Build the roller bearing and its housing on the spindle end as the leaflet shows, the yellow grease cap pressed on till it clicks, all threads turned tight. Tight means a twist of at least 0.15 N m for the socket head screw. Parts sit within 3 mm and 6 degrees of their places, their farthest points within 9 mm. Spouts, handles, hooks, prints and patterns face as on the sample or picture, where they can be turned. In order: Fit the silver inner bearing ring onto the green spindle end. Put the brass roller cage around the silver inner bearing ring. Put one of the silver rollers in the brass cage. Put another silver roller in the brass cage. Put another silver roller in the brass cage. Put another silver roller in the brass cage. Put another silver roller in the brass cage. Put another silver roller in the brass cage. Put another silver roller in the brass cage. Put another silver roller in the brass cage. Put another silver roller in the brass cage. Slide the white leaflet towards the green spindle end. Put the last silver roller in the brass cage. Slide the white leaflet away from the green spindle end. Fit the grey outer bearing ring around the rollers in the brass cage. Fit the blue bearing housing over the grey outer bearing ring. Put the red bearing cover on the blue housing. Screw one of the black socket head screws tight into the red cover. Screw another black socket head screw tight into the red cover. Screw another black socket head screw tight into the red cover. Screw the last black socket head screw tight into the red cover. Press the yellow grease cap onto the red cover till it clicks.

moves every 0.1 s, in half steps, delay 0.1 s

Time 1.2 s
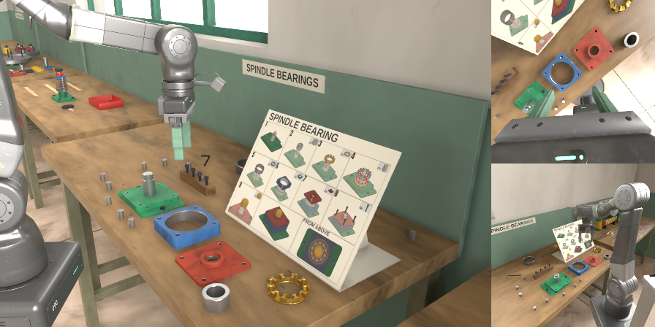C522 R465592485500600501495501400074e379499471

R526552416498494501500
R528554415498494501500
R528554415499492498500
R527554418499492498500
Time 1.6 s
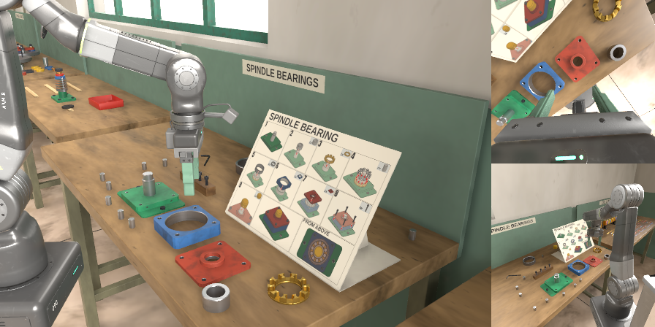C522 R471604466500600501500501400074e389500470

R527554418498492501500
R527556418498494501500
R527558420499494498500
R525558420499494498500
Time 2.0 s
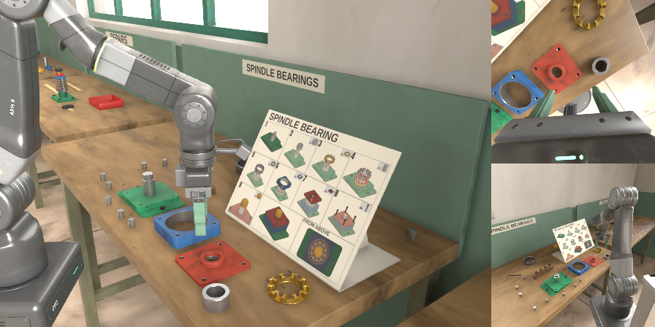C522 R476615450499600501505501400074e402504466

R523556427498494499500
R521554434
R515544450
R510532470
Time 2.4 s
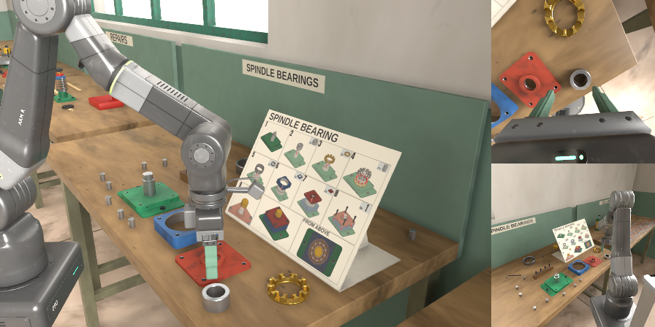C522 R482628434500600500509500400074e416510459

R503518487
R499506496500500500500
hold
hold
